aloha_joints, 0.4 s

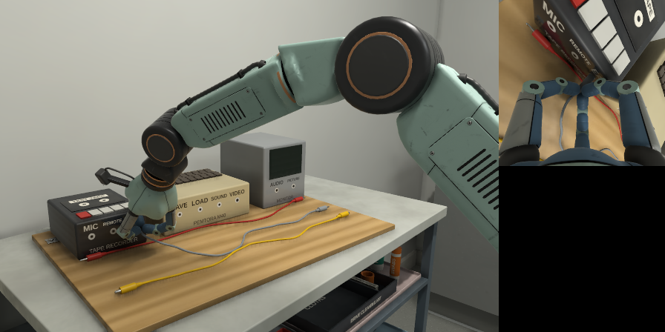R joints -19 28 75 -26 33 102, 680 175 935, 58 0 -81, 31 -92 22, 4, tips 0 -12 132, 8 4 130, -8 6 132. Torso joints 136. Base. Camera -69 505 1256, 76 -61 -24, -63 -78 0
[-0.323, 0.489, 1.316, -0.446, 0.582, 1.784, 0.03, 0.000, -0.012, 0.132, 0.008, 0.004, 0.130, -0.008, 0.006, 0.132, 0.136, 0.000, 0.000, 0.000]

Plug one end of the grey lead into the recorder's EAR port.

[-0.326, 0.473, 1.343, -0.457, 0.574, 1.798, 0.17, 0.000, -0.020, 0.133, 0.018, 0.010, 0.133, -0.017, 0.009, 0.132, 0.136, 0.000, 0.000, 0.000]
